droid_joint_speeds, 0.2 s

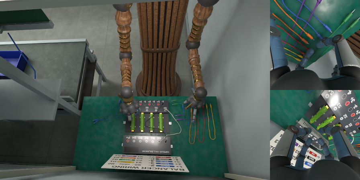R joints 47 8 -53 113 5 -104 -82, 616 -228 241, 24 0 -97, -1 100 0, 40, tips 0 -30 179, 30 0 179, 0 29 179, -29 0 179. L joints -6 -8 9 101 1 -93 83, 480 273 54, 0 0 -100, -7 -100 0, 20, tips 0 20 163, 146 0 158, 0 -20 163, -146 0 157. Torso joints 623. Base. Camera 934 -63 1466, -39 -11 -92, -4 99 -10

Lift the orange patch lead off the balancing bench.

[0.00, 0.00, 0.00, 0.00, 0.00, 0.00, 0.00, 0.80, 0.000, 0.000, 0.000, 0.000, 0.000, 0.000, 0.000, 0.000, 0.000, 0.000, 0.000, 0.000, 0.01, -0.05, 0.00, -0.07, 0.01, 0.12, -0.01, 0.89, 0.000, 0.000, 0.000, 0.000, 0.000, 0.000, 0.000, 0.000, 0.000, 0.000, 0.000, 0.000, 0.000, 0.000, 0.000, 0.00]
